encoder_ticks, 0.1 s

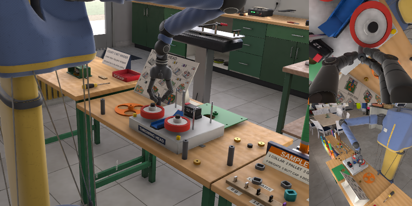R joints 88 36 -119 125 -64 -18 38, 525 -144 904, -1 2 -100, -73 68 2, 11, tips 0 -17 176, 15 16 178, -15 16 178. Torso joints 873. Base. Camera -515 -1518 1548, 55 75 -36, 81 -58 3
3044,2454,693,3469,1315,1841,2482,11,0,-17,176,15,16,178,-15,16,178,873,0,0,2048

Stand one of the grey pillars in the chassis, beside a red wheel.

3044,2454,693,3470,1315,1840,2482,8,0,-17,176,15,16,178,-15,16,178,873,0,0,2048
